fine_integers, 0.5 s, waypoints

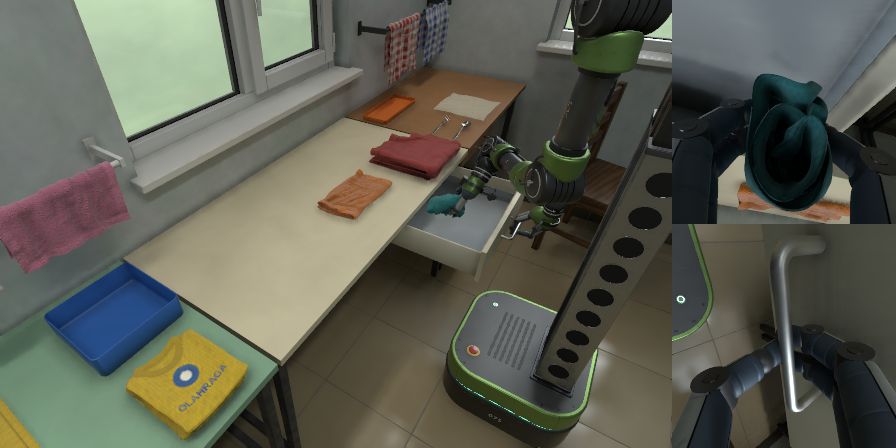R 167 -127 44, 64 0 -76, 76 0 64, 0, tips 0 -2 143, 12 3 145, -12 3 144. L 360 15 157, 42 0 -91, -19 98 -9, 23, tips 0 20 145, 12 -20 147, -12 -19 147. Base. Camera 42 1145 979, 46 -64 -62, -82 -57 -3
16651,-12743,4384,18164,18130,6605,0,0,-218,14264,1151,270,14452,-1152,262,14429,36037,1475,15747,-2790,26956,-610,2255,0,2010,14522,1152,-1976,14655,-1151,-1934,14669,0,0,0

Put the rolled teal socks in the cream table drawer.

16320,-12752,4643,18167,18116,6596,0,0,1472,13234,1152,-1624,13355,-1152,-1524,13434,36318,946,10654,-2696,26951,-630,2193,0,2010,14622,1151,-1984,14634,-1151,-1888,14653,-6,-2,-1
